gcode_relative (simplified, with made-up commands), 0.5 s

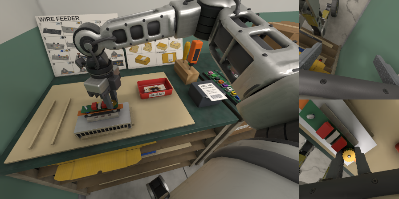R 420 -66 116, 0 0 -100, 70 -71 0, 24. L 19 375 245, 0 0 -100, 0 100 0, 110. Base. Head -30 45. Camera 110 -41 408, 61 -36 -70, -51 -86 0

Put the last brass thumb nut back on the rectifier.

T1 G91 G1 X0.1 Y-0.1 Z4.0 A0.0 B0.1 C-0.4 S39.2
